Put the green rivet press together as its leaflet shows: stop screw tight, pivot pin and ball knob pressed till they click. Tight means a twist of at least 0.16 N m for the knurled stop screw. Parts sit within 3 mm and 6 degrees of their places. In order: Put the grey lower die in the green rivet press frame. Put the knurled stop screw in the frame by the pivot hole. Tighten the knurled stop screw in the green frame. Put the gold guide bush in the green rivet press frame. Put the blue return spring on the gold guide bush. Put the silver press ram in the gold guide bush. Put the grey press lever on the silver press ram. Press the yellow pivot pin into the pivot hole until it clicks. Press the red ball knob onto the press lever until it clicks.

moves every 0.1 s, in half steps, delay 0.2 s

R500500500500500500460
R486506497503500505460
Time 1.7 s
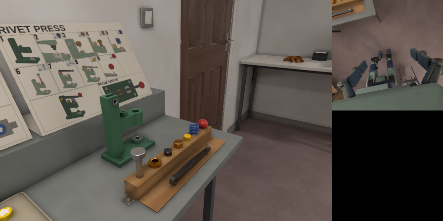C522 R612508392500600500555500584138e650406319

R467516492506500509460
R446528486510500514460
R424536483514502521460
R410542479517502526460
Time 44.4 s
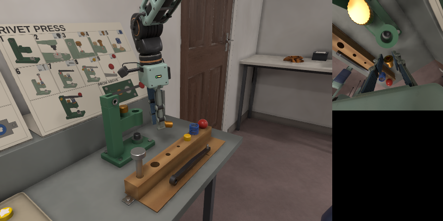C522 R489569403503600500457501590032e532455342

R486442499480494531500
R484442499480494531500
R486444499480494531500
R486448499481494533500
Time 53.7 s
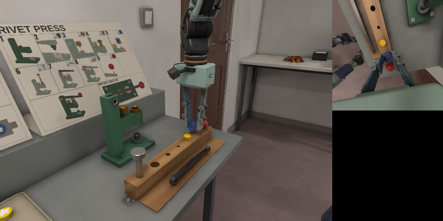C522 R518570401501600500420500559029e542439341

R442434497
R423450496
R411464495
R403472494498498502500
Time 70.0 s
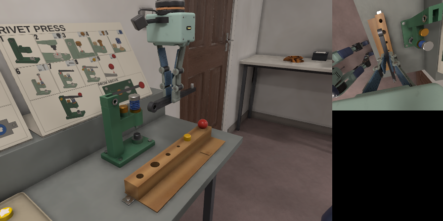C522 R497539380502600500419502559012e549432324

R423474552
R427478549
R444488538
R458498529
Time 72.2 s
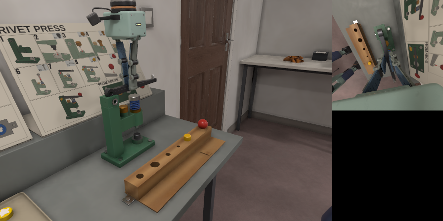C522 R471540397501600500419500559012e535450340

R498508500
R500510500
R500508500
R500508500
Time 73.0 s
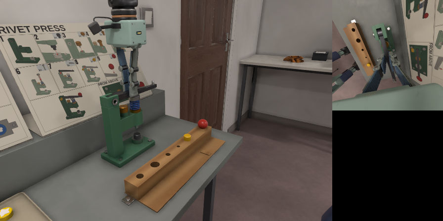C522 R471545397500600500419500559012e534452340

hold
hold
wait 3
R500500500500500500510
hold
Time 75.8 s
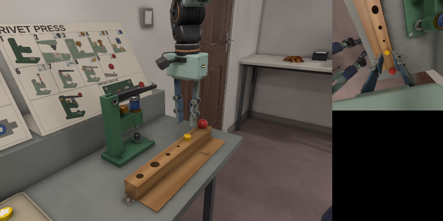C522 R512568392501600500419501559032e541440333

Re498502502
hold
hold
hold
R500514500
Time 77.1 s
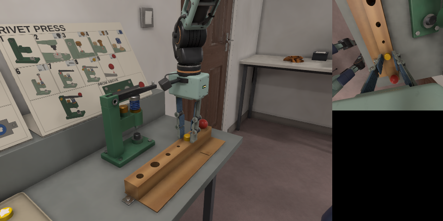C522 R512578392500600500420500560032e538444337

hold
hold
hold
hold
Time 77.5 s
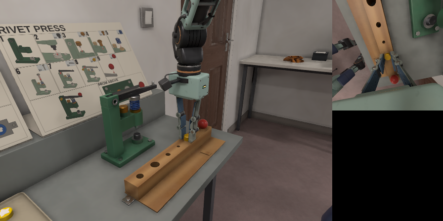C522 R512578392500600500420500560021e538444337

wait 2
R500476500
R498452500
R498440498
R498438500502500500500
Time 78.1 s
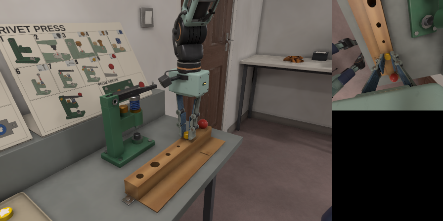C522 R512573392500600500420500560021e540441335

R494454497505500505500
R487474493508500512500
R478492490515500519500
R472500488518500524500
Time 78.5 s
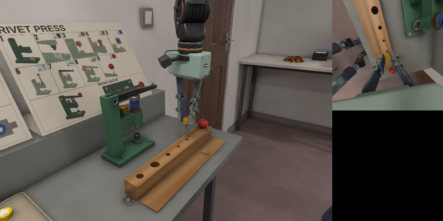C522 R511562391495600504420494559021e546434331

R470500486521500528500
R470500486521500528500
R479500492516500521500e535466539
R489500496510500512500e527476548
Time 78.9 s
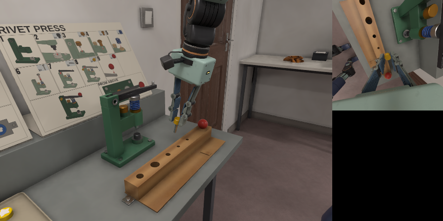C522 R504563388475595519424469557021e553427331

R499508496505500505500e527480570
R495504495505500507500
R486494497506500511500
R489494496506498509500
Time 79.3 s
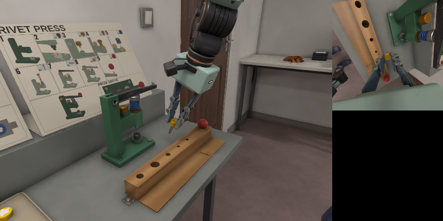C522 R502564387469592525426460555021e560422346

R483496493510498514500
R474498489516498521500
R466498485521498530500
R463496481522498533500
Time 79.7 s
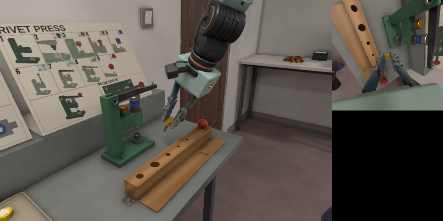C522 R499563386459585533431447550021e564423362

R465494479522500533500
R472492478523500531500
R476488477523498531500
R480482476523500531500
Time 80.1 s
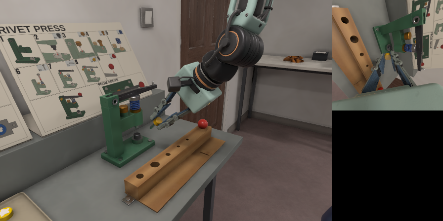C522 R491561381440566545447425539021e556432367

R485480475523500529500
R485476473525500529500
R487476473525500529500
R487476471523500529500
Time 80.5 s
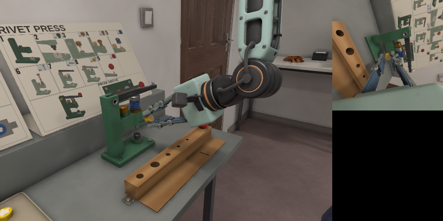C522 R487557375427542554466409525021e544443364

R485474471523500531500e447564447
R485474473525502531500e448562429
R486478475521502527500e459554425
R487482481517500519500e474538432
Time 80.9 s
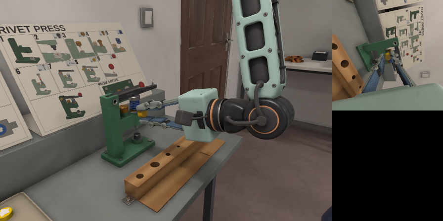C522 R484551369420515558488401509021e533456353

R485488495511500514500e484522444
R478494508507502507500e494508458
R477496512504500503500e499498471
hold
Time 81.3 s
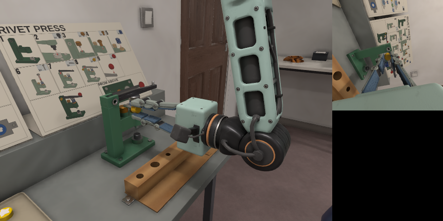C522 R480549367420501559499400500021e529462340

hold
hold
hold
hold
R491500506498500502500e501496494
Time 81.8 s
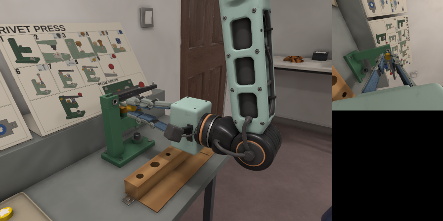C522 R479548368419500559499400499021e529461339

R482498511e502492490
R482498511498500500500e502492488
R484498511e502494488
R484500511
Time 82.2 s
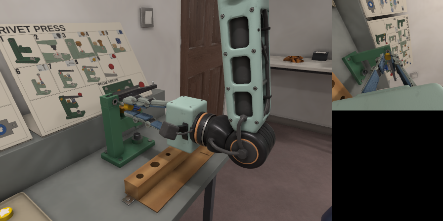C522 R476548370419500559500400501021e530460337

R486500511
R486500511
R486500511
R486500511
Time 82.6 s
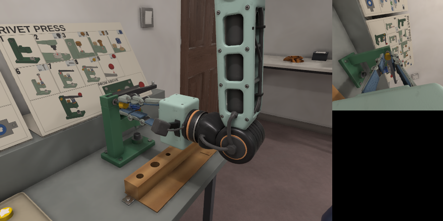C522 R473548372419501559500400501021e530460337

R483500513
R483500515
R478500518
R474500519
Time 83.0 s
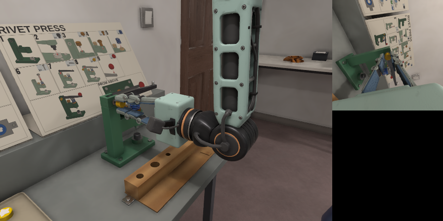C522 R471548373419501559500400501021e530460338

R479500516
R486500511
hold
hold
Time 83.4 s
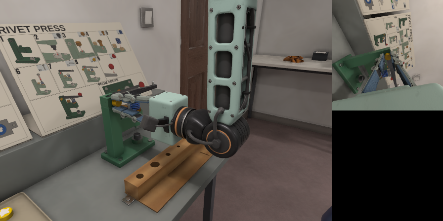C522 R468548375419501559500400501021e530460339

R497500504
R504500499
R505500497
hold
hold
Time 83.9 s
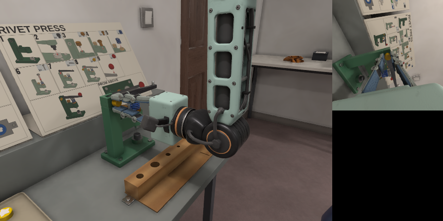C522 R468548375419501559500400501021e530460338

R500500500
hold
hold
hold
R502500498500500500511
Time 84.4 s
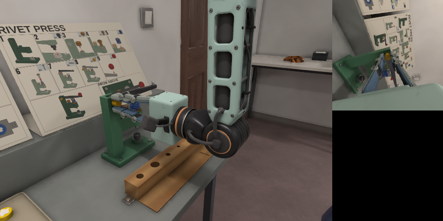C522 R468548375419501559500400501021e530460338

hold
hold
hold
hold
hold
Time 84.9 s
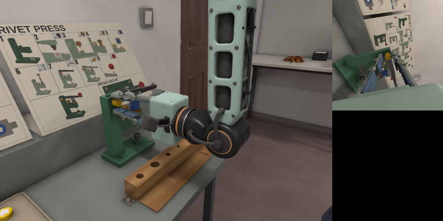C522 R469548375419501559500400501032e530460338

R519500487
R537500477498500500500
R540502483497500495500
R533504500494500491500
R529508520487502483500
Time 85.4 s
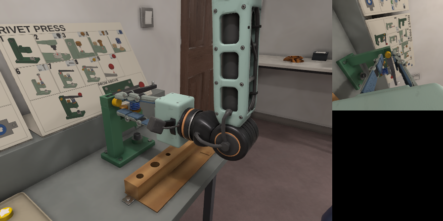C522 R474548372419502559499400502032e530458337

R530510534482500476500
R533512543479500473500
R534514547477500471500
R536514548477500469500
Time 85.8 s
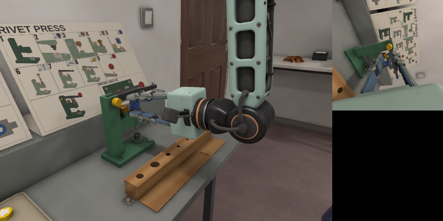C522 R481550377421520558485402512032e537446344

R537512550478500467500
R536512548475500469500
R536512546475500469500
R540512544476500467500
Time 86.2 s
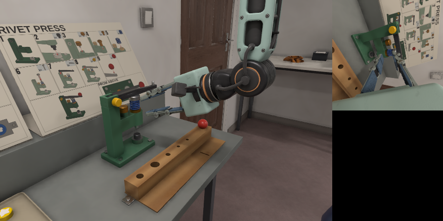C522 R488553388429546553463411528032e551431353

R541510540477500469512
R542510537477500469500e563466534
R545510533476500467500e558472536
R548508527475500469500e545478521
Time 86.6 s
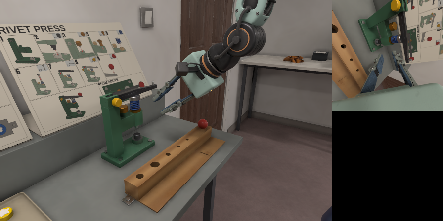C522 R497555398443570542444429542036e565422360

R549506520477498469500e526486501
R552508518478500467500
R550508518477500469500e477502463
R547508519477500469500e460512462
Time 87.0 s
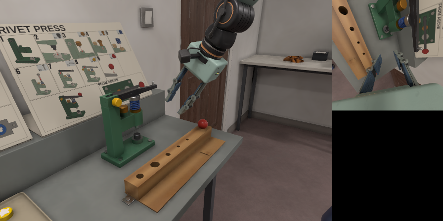C522 R508557404462588528429452552044e571418360

R549506520477500469500e450522466
R549506520477500469500e447528478
R546508517479502472500e451534493
R538518513484502477500e451538499
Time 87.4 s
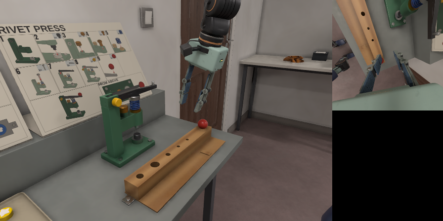C522 R519558408483598512421480558044e562422354

R527528509489500484500e455538502
R515536505494500489500e466534510
R507538503e477526514
R504526503
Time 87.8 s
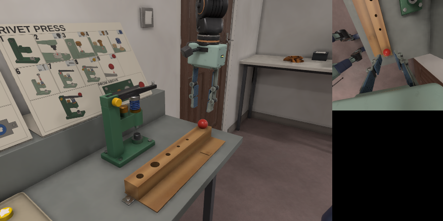C522 R526563411499600501420499560044e552430356

hold
hold
hold
hold
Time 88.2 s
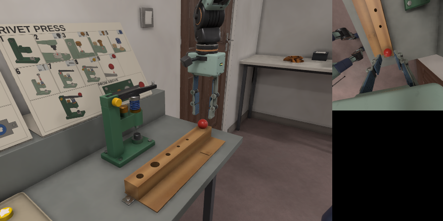C522 R527567411500600500420500560044e551432357

R498514500498498500500
R498530500
R498536502498500498500
R500532500
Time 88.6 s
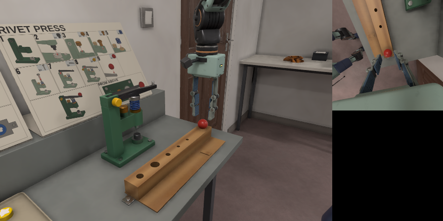C522 R527570411501600500419501559044e549434358

R500530500
R500526500
R500514500
hold
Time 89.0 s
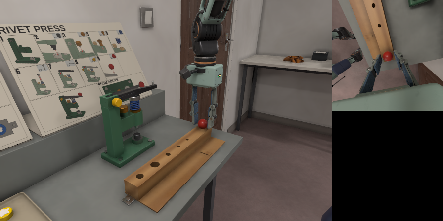C522 R526577411502600499419502559044e546439361

hold
R498500500500500500477
hold
R500500500
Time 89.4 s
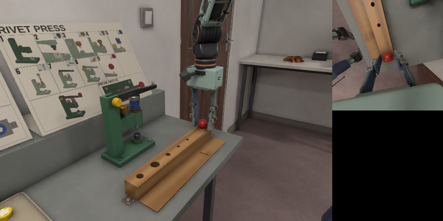C522 R526578411501600499419502559041e546439361

hold
hold
hold
R500478500
R500452500
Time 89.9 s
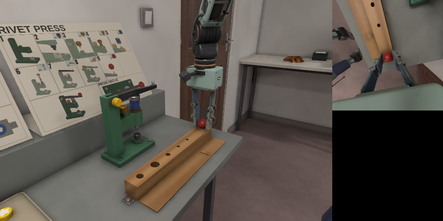C522 R526578411502600499419502559032e546439361

R496424499
R491408502
R479404504
R462404505e513480464
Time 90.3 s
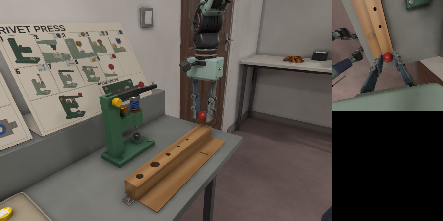C522 R526565411501600500419501559032e551431355

R444416508e499496473
R427428510e487510485
R414442514e468528488
R408452515e460538496
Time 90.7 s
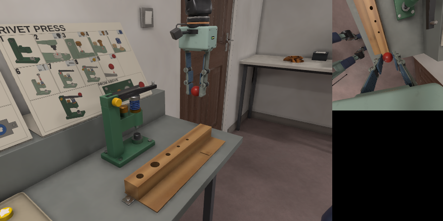C522 R516545413501600500420501559032e552429349

R406458513500498502500e466540510
R412464514
R427476510500500502500
R448494506
